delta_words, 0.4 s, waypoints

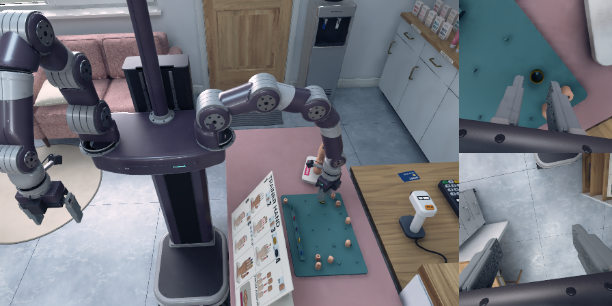R -471 696 472, 0 100 0, 100 0 4, 94. L 362 1047 801, -1 100 0, 76 1 65, 33. Base. Camera 1105, -2 70 71, 100 3 0

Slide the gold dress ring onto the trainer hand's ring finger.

R right 0 L right 1 down 36 away 3 B500500500
